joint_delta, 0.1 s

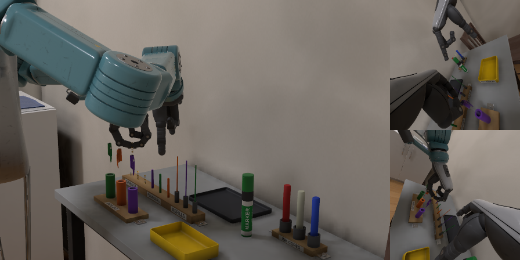R joints 42 65 -54 125 62 -48 7, 410 -195 1006, 7 8 -99, 67 74 10, 72, tips 15 -12 123, 15 106 124, 7 44 74. L joints 51 20 -77 109 23 -65 42, 406 -51 948, 7 -7 -99, -73 68 -11, 0, tips 17 -37 106, 19 -52 107, 7 -44 66. Torso joints 404. Base. Camera -284 -1341 1384, 54 80 -26, 83 -55 1

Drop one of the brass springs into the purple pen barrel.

Rt500500500i500500499m500500500 L493497497491492509500500t500498499i500502499m500500500 B500500500
